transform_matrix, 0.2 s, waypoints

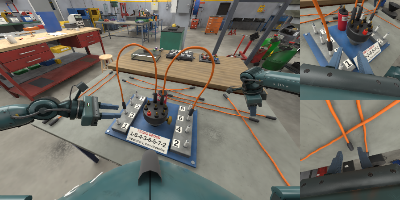R 460 -538 64, -23 -44 -87, 89 -45 0, 40. L 387 140 144, 36 -79 -50, -91 -42 1, 40. Base. Head 0 43. Camera 112 0 465, 73 0 -68, 0 -100 0
right matrix: 0.388 0.894 -0.225 0.460 0.776 -0.448 -0.443 -0.538 -0.497 -0.003 -0.868 0.064; gripper: 0.040
left matrix: 0.213 -0.908 0.360 0.387 -0.450 -0.419 -0.789 0.140 0.867 0.006 -0.498 0.144; gripper: 0.040
base: 0.000 0.000 0.000
head: 0.001 0.750

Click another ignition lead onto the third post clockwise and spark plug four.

right matrix: 0.367 0.905 -0.213 0.456 0.786 -0.425 -0.449 -0.544 -0.497 -0.003 -0.868 0.057; gripper: 0.032
left matrix: 0.213 -0.908 0.360 0.387 -0.450 -0.418 -0.789 0.140 0.867 0.006 -0.498 0.144
head: -0.001 0.750
